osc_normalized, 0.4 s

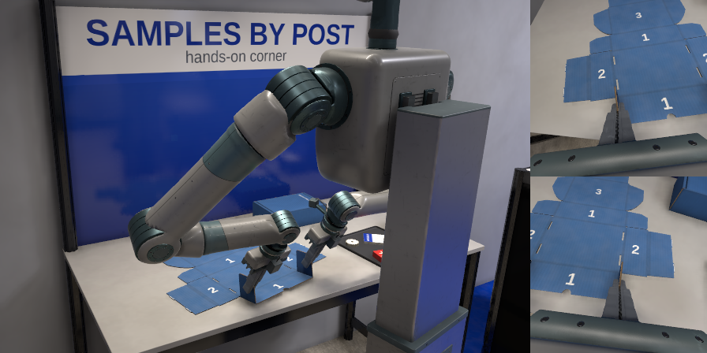R 342 -122 851, 48 1 -88, 1 -100 -1, 2. L 342 119 851, 48 1 -88, 1 -100 0, 2. Base. Camera -625 965 1589, 70 -65 -30, -67 -74 3

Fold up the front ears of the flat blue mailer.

[0.105, 0.005, 0.065, -0.001, 0.467, -0.007, 0.95, 0.102, 0.005, 0.055, -0.003, 0.471, -0.005, 0.94, 0.000, 0.000, 0.000]
